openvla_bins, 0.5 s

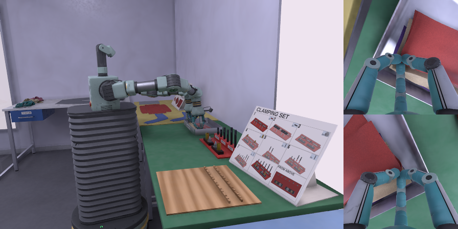R 194 93 1724, 14 99 8, -76 16 -63, 0, tips 0 -11 145, 6 4 143, -5 4 143. L 156 49 1939, 16 92 36, 94 -3 -35, 1, tips 0 10 144, 7 -2 144, -7 -4 144. Base. Camera 486, -3 -98 -20

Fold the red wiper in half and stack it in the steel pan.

128 128 128 128 128 128 39 128 113 134 146 138 137 109 138 137 128 128 128 128 128 128 39 128 143 134 146 118 136 109 118 137 128 128 128
